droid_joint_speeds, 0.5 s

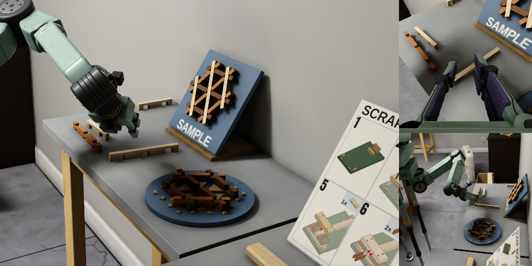R joints -22 115 88 126 106 115 -131, 661 -158 98, 67 43 -61, 55 -83 1, 30. Torso joints 581. Base. Camera -141 -1169 609, 67 64 -38, 71 -71 4

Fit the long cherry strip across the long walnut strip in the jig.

[-0.16, 0.18, 0.20, -0.16, -0.35, 0.00, -0.37, 0.75, -0.003, 0.000, 0.000, 0.000]
